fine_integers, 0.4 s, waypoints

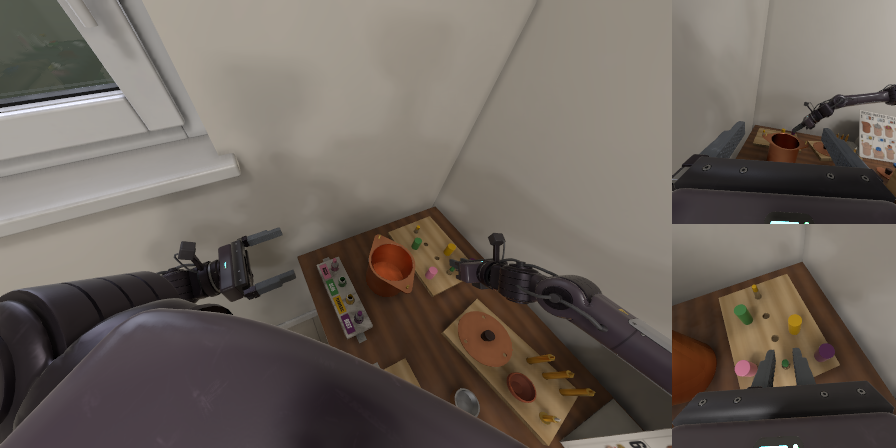R 560 -181 86, 55 31 -77, 49 -87 0, 24. L 291 229 286, 73 -69 4, -69 -72 11, 110. Base. Camera 121 30 697, 55 25 -80, 41 -91 0
55973,-18067,8650,-27143,-7124,-9696,2410,29068,22932,28560,17390,-5808,17316,11000,0,0,0

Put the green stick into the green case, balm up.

55897,-18071,4009,-27177,-7119,-9705,2410,29095,22947,28550,17391,-5810,17315,11000,9,5,1
